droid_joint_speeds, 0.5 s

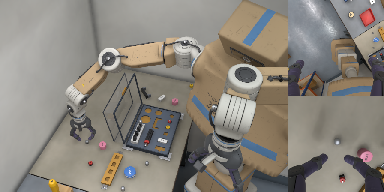R joints 78 50 -122 52 -51 17 -43, 388 -547 66, 0 0 -100, -80 60 0, 33, tips 0 -25 146, 0 24 147. L joints 160 -8 -146 71 -62 84 -117, 378 143 581, 2 0 -100, 0 -100 0, 126, tips 0 75 146, 0 -74 147. Torso joints 627. Base. Camera 766 337 1275, -46 -53 -71, -75 66 -1

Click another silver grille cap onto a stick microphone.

[-0.14, -0.02, 0.00, -0.12, 0.12, 0.05, -0.03, 0.74, 0.000, 0.000, 0.000, 0.000, 0.000, 0.000, 0.00, 0.00, 0.00, 0.00, 0.00, 0.00, 0.00, 0.00, 0.000, 0.000, 0.000, 0.000, 0.000, 0.000, 0.000, 0.000, 0.000, 0.000]
